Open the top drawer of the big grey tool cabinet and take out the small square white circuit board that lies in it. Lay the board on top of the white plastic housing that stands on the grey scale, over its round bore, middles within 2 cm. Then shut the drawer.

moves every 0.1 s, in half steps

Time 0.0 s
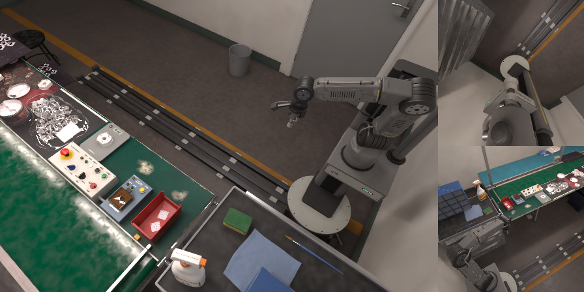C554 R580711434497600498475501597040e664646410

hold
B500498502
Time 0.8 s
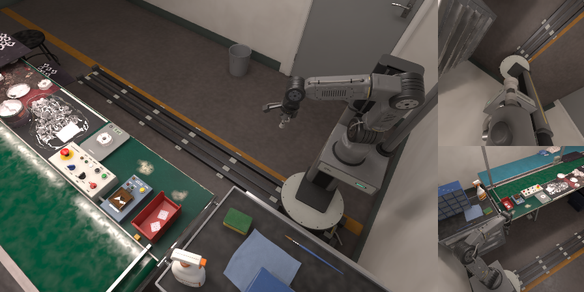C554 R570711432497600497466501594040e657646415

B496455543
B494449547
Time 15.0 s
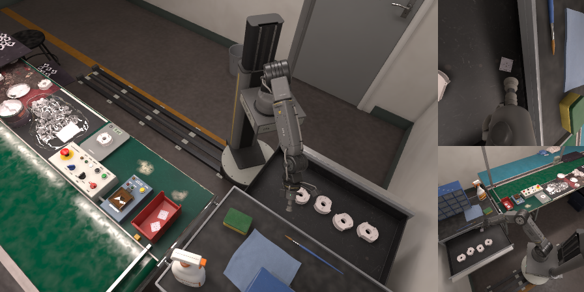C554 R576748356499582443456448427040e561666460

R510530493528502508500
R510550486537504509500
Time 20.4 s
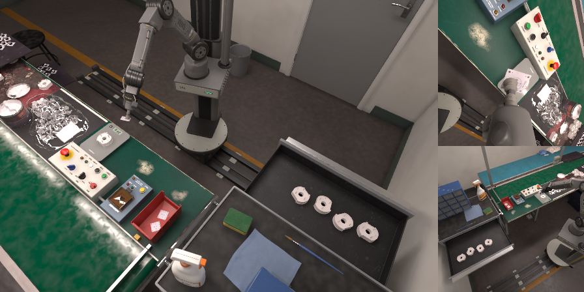C554 R395739468471584453423451459000e435656563

B484459472
B487465476
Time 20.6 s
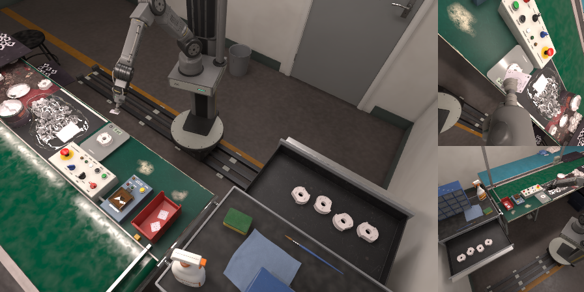C554 R381739477469584455422451462000e425656570

B490471480
B493477484
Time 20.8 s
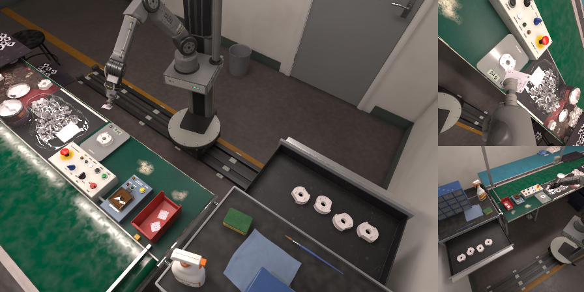C554 R371739485468584456420451465000e418656576

B494483488
B497490493
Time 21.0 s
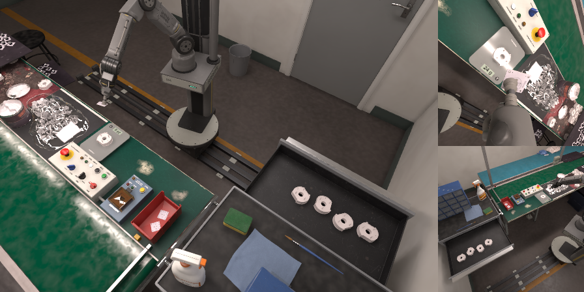C554 R365739489467584457420451467000e414656580

hold
hold
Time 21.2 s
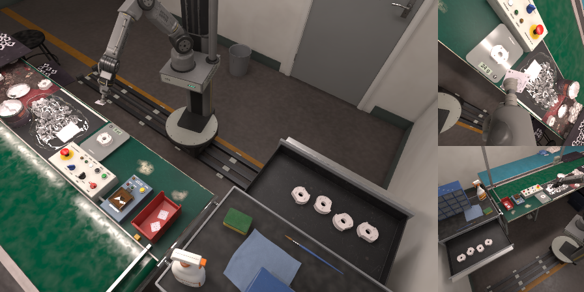C554 R363739490466584457420451467000e413656580

hold
hold
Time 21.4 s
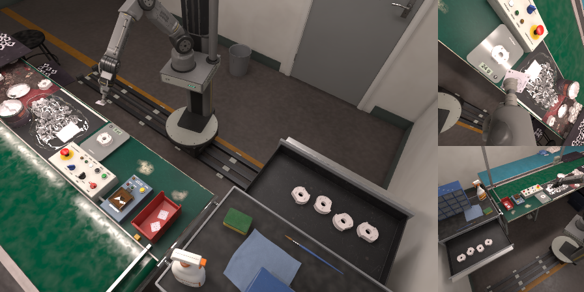C554 R364739490466584457420450467000e413656580

R497504499500498500500
R485524498500486494500
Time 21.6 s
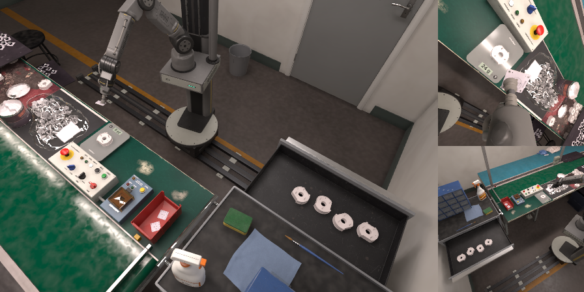C554 R364740490467584457420451466000e413656580

R469550495500474485500
R454570494498462480500
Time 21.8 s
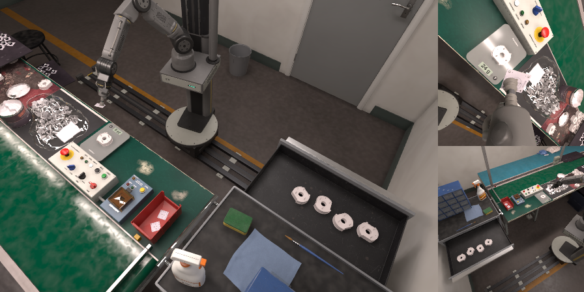C554 R360745489475585454421455459000e404661582

R450578493497456476500
R446578494497454476500
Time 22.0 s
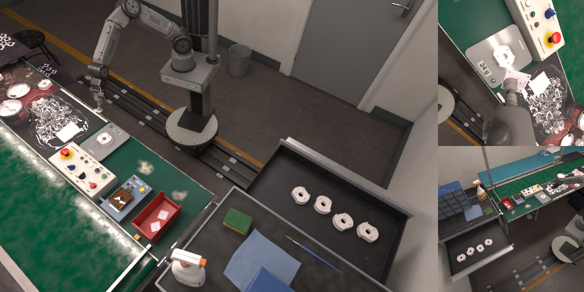C554 R355753488491587451425461446000e390673585

R448576493497456478500e406646515
R456566495498462480500
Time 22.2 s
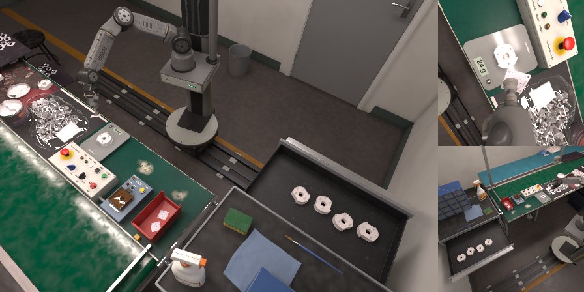C554 R349762487507586450432467434000e380689587

R468554498497472484500
R485530498499484492500
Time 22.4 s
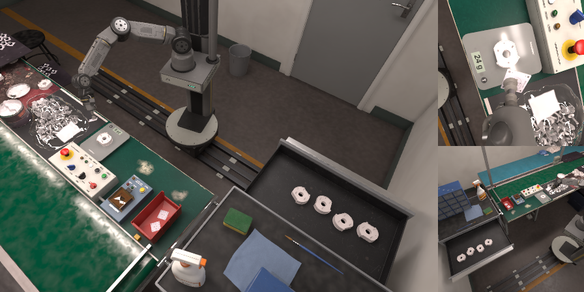C554 R345768487519585450438471427000e376701586

hold
hold
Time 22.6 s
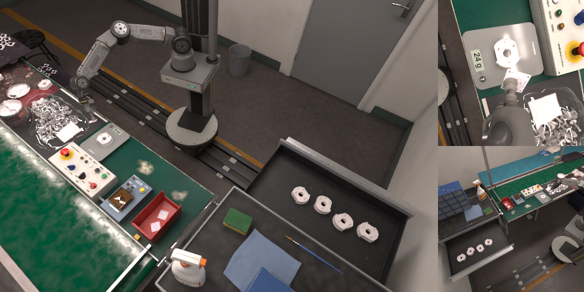C554 R345769487521585451440472425000e375703585

R500500500
R503502497
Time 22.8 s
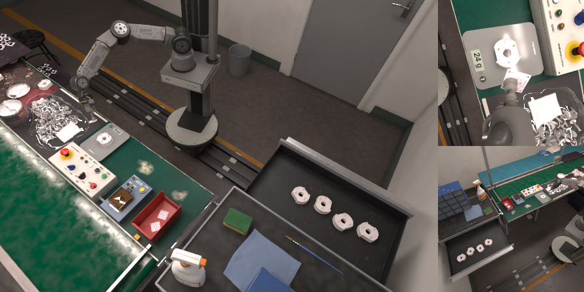C554 R345769487521585451440472425000e375703585

R517514480499500504500
R534528460501500508500
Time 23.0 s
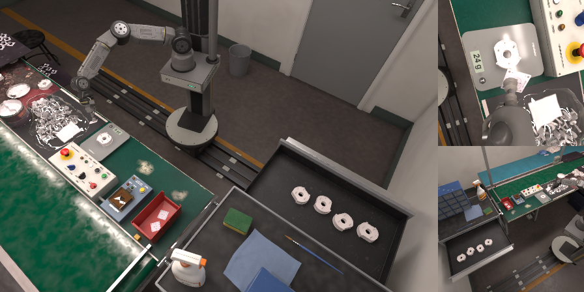C554 R345769486520585451440471425000e376703583

R543538451503500510500
R544544453503500510500
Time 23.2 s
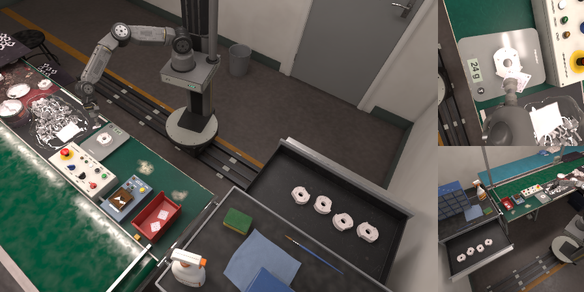C554 R351774480517586452441470425000e377703578

R532544463
R519540475499502504500
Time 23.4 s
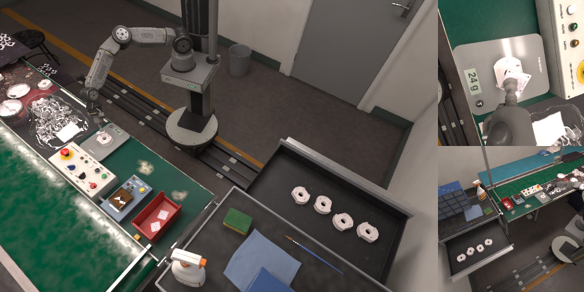C554 R355779475515587453442469425000e379704574

R508532491501502504500
R502524499505500503500e501514489
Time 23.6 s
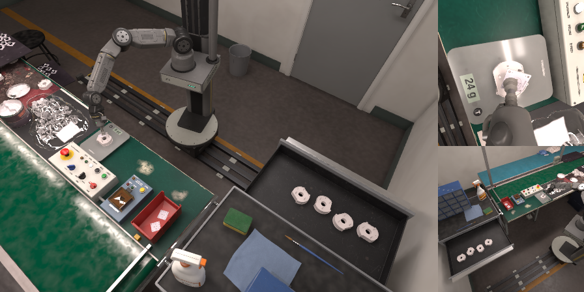C554 R356783474513587453442468425000e379705572

R497520503507500502500
R499518503508500504500
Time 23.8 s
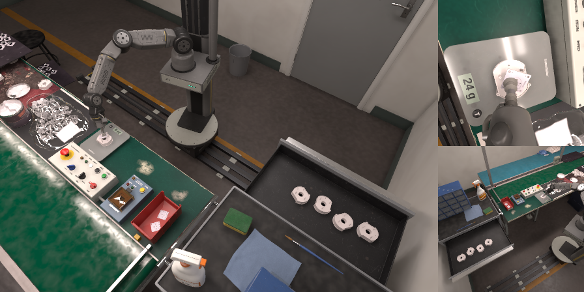C554 R356786474513589455442470424000e379707571

R501512502508500504500
R500506500509500503500
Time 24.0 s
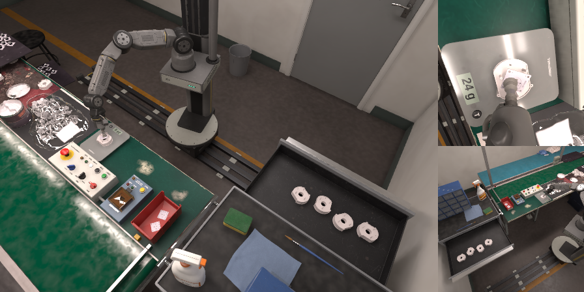C554 R356787475511590458443471423000e380707570

R498506501517500507500
R500506500527500512500
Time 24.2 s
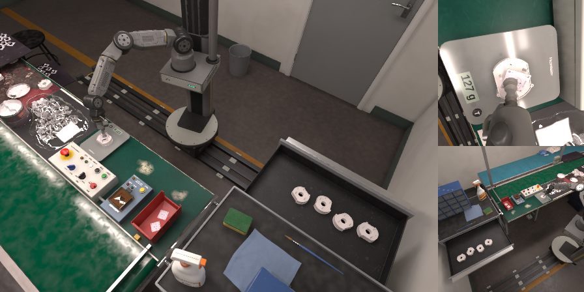C554 R356787475509593463443475422000e381706567

R500506500532500515500
R500508500531500513500
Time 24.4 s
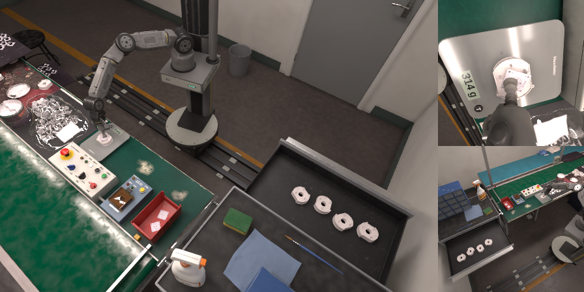C554 R356788475504597475445481419000e385705561

R500508500530500514500
R500508500527500512500
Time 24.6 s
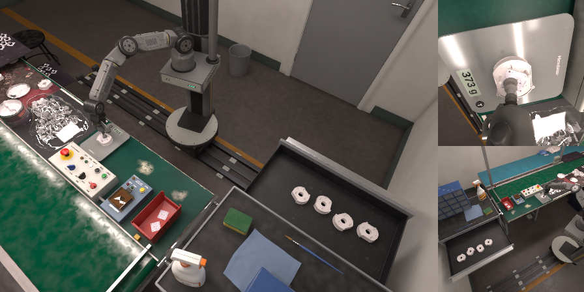C554 R355788475499599486445488417000e389706555

R500506500517500507500
hold
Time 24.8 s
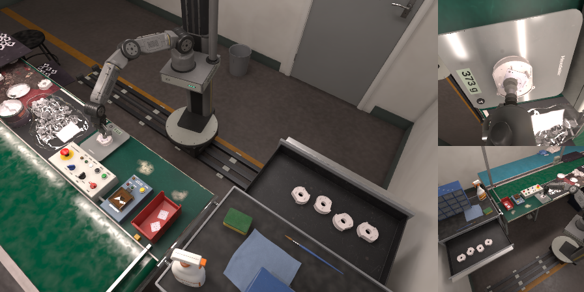C554 R355789475496600493446492416000e391707552

hold
R500504500502500499530
